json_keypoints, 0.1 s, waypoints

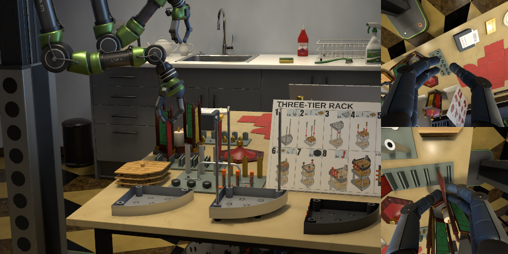R 505 -99 175, -14 -1 -99, -99 -6 14, 9, tips 0 -14 145, 12 13 146, -12 13 146. L 403 400 414, 0 0 -100, 49 87 0, 18, tips 0 18 145, 12 -17 146, -12 -17 146. Base. Camera 1209 -2120 639, -29 93 -22, 96 29 -2
{"right": {"points": [521.8, -97.1, 293.7, 519.4, -97.9, 172.8, 490.5, -99.6, 177.0], "thumb": [0.0, -13.8, 145.4], "index": [11.5, 12.6, 146.3], "middle": [-11.5, 12.6, 146.3]}, "left": {"points": [402.9, 400.1, 534.3, 412.5, 416.7, 414.3, 393.8, 383.3, 414.3], "thumb": [0.0, 18.3, 145.2], "index": [11.5, -17.3, 146.1], "middle": [-11.5, -17.0, 146.2]}, "base": [0.0, 0.0, 0.000]}

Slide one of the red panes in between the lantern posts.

{"right": {"points": [521.4, -98.0, 290.7, 515.9, -98.5, 170.3, 494.1, -99.7, 173.3], "thumb": [0.0, -9.4, 145.4], "index": [11.5, 8.9, 146.2], "middle": [-11.5, 8.9, 146.2]}, "left": {"points": [402.5, 400.1, 534.1, 412.0, 416.6, 414.1, 393.5, 383.5, 414.1], "thumb": [0.0, 18.7, 144.7], "index": [11.5, -16.9, 146.1], "middle": [-11.5, -17.1, 146.1]}, "base": [-0.2, -0.2, 0.000]}
